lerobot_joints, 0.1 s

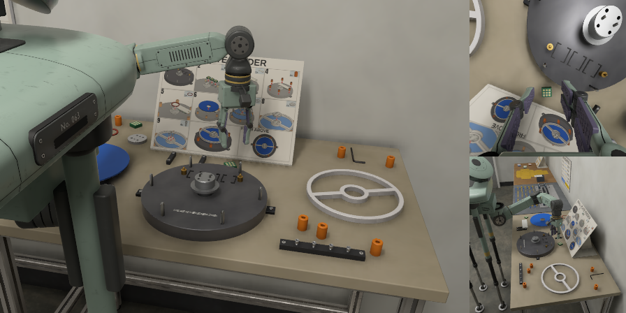R joints -19 107 76 94 71 102 76, 659 -255 111, -1 0 -100, -42 91 1, 48. Torso joints 603. Base. Camera -379 -414 589, 88 13 -45, 17 -98 4
{"j1.pos": -19.4, "j2.pos": 106.7, "j3.pos": 76.3, "j4.pos": 94.3, "j5.pos": 71.4, "j6.pos": 102.0, "j7.pos": 76.4, "grip.pos": 40, "t1.pos": 602.5, "forward.pos": 0.0, "left.pos": 0.0, "turn_left.pos": 0.0}

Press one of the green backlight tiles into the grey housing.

{"j1.pos": -20.6, "j2.pos": 104.3, "j3.pos": 78.9, "j4.pos": 92.7, "j5.pos": 75.1, "j6.pos": 100.1, "j7.pos": 77.9, "grip.pos": 38, "t1.pos": 602.5, "forward.pos": -0.1, "left.pos": -0.1, "turn_left.pos": 0.0}
